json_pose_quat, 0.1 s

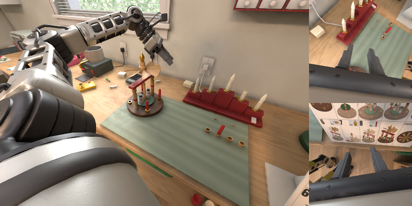R 367 -335 1095, 41 28 -87, 57 -82 0, 44. L 487 407 1132, 47 -54 -70, -76 -65 0, 34. Base. Head 49 41. Camera 96 64 1328, 50 57 -65, 75 -66 0
{"right": {"position": [0.367, -0.335, 1.095], "rotation": [0.077, -0.922, -0.289, -0.247], "gripper": 0.044}, "left": {"position": [0.487, 0.407, 1.132], "rotation": [0.159, 0.839, -0.385, 0.351], "gripper": 0.034}, "base": [0.000, 0.000, 0.000], "head": [0.851, 0.710]}

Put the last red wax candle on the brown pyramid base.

{"left": {"position": [0.485, 0.369, 1.109], "rotation": [0.160, 0.838, -0.385, 0.352]}, "head": [0.848, 0.710]}
